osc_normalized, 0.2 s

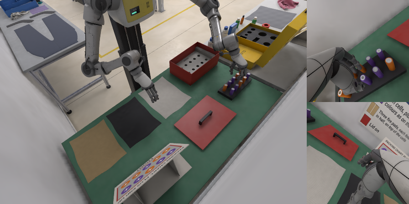R 490 -273 1004, 0 0 -100, 100 1 0, 104, tips 9 -10 133, 25 112 135, 7 113 135, -11 113 131. L 725 280 919, -1 0 -100, -100 -1 1, 35, tips 14 -25 134, 25 -76 135, 7 -76 135, -11 -44 72. Base. Camera 1032 -599 1727, -52 33 -79, 65 76 -11

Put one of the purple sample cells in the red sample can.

[0.000, 0.000, 0.000, 0.000, 0.000, 0.000, -1.00, 0.000, 0.000, 0.000, 0.000, 0.000, 0.000, 0.000, 0.000, 0.000, 0.000, 0.000, 0.000, -0.003, 0.000, -0.091, 0.000, 0.000, 0.000, 0.34, 0.000, 0.000, 0.000, 0.000, 0.000, 0.000, 0.000, 0.000, 0.000, 0.000, 0.000, 0.000, 0.000, 0.000, 0.000]
